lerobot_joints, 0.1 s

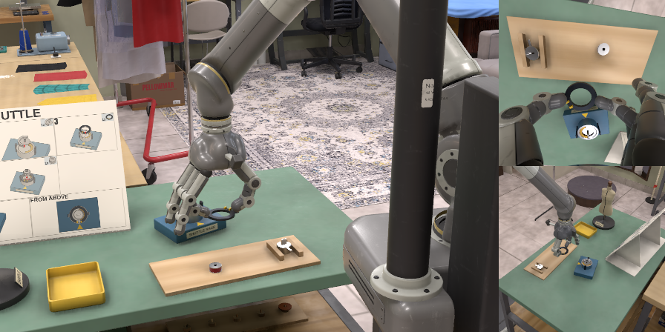R joints -26 36 12 101 -23 52 -74, 511 325 91, -1 0 -100, -23 97 0, 47, tips 0 -38 160, 30 97 175, 0 32 161, -30 97 175. Torso joints 824. Camera -808 477 678, 93 -15 -35, -17 -99 -2
{"j1.pos": -26.4, "j2.pos": 35.8, "j3.pos": 11.9, "j4.pos": 100.6, "j5.pos": -23.3, "j6.pos": 52.5, "j7.pos": -74.2, "grip.pos": 31, "thumb_x.pos": 0.0, "thumb_y.pos": -37.7, "thumb_z.pos": 160.1, "index_x.pos": 30.3, "index_y.pos": 96.6, "index_z.pos": 175.1, "middle_x.pos": 0.0, "middle_y.pos": 32.2, "middle_z.pos": 160.6, "ring_x.pos": -30.3, "ring_y.pos": 96.6, "ring_z.pos": 175.1, "t1.pos": 823.5}

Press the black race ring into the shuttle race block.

{"j1.pos": -28.9, "j2.pos": 37.0, "j3.pos": 8.5, "j4.pos": 96.4, "j5.pos": -21.0, "j6.pos": 55.5, "j7.pos": -62.5, "grip.pos": 21, "thumb_x.pos": 0.0, "thumb_y.pos": -25.7, "thumb_z.pos": 155.1, "index_x.pos": 30.3, "index_y.pos": 95.3, "index_z.pos": 175.7, "middle_x.pos": 0.0, "middle_y.pos": 14.7, "middle_z.pos": 153.1, "ring_x.pos": -30.3, "ring_y.pos": 95.4, "ring_z.pos": 175.8, "t1.pos": 823.6}
